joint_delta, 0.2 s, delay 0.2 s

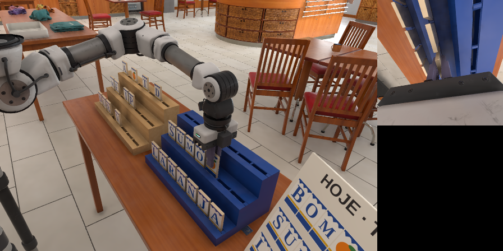R joints -15 102 97 103 80 81 4, 649 -296 135, 0 0 -100, 100 0 0, 7. Torso joints 661. Base. Camera 269 -709 592, 49 69 -52, 82 -57 2

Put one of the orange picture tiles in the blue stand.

R501491511501512490498493
